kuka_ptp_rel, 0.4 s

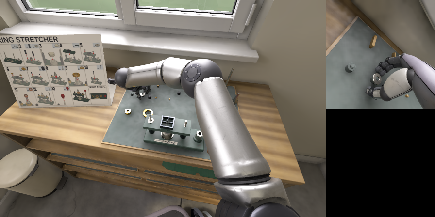R joints 108 12 45 69 85 68 -72, 630 -110 824, 0 0 -100, 64 -77 0, 36, tips 13 15 105, 20 63 106, 5 63 106, -8 34 56. Torso joints 682. Base. Head -20 51. Camera 123 -27 1349, 59 -21 -78, -34 -94 0

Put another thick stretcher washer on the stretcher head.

PTP_REL {A1 0.83, A2 0.26, A3 0.25, A4 0.50, A5 0.34, A6 0.51, A7 -0.33}
GRIP(26.0)
SET_thumb({thumb_x 0.1, thumb_y 5.0, thumb_z 0.0})
SET_index({index_x 0.0, index_y -6.0, index_z 0.0})
SET_middle({middle_x 0.0, middle_y -5.2, middle_z -0.5})
